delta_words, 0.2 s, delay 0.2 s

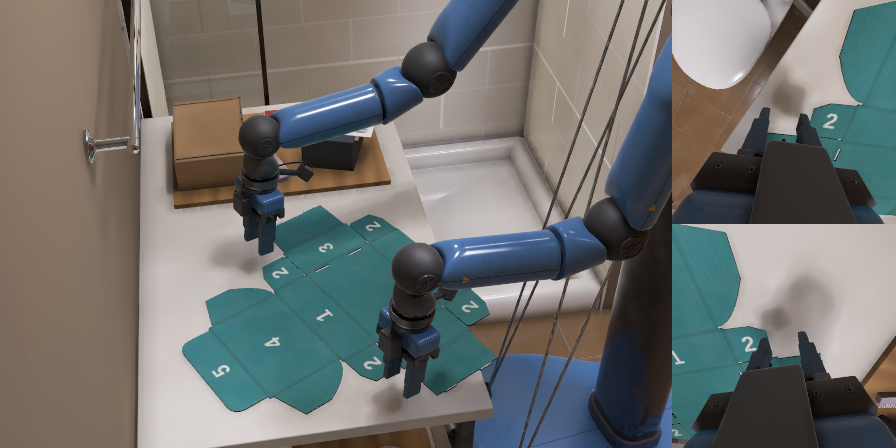R -178 1166 1345, -9 99 -7, -57 1 82, 40. L 69 1167 1004, -9 99 -7, -57 1 82, 40. Base. Camera 2057, -2 64 77, 100 3 0

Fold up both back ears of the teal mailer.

R left 8 down 12 away 7 ccw 1 tipleft 1 L left 7 down 12 away 3 tipaway 0 B500500500
